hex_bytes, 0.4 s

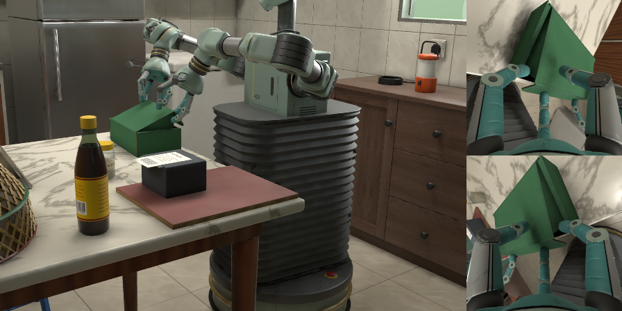R -263 335 1770, -16 84 -51, 49 52 70, 54, tips 0 -35 147, 30 17 146, -30 18 147. L -179 334 1627, -52 85 10, -85 -51 -10, 53, tips 0 35 147, 30 -17 147, -30 -17 146. Base. Camera 453, 1 27 96, 100 -2 0

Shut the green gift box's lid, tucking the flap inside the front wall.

81C7D98148008008009FE800800800800800800800800800811827814800800800A068008008008008008008008008007D0800800
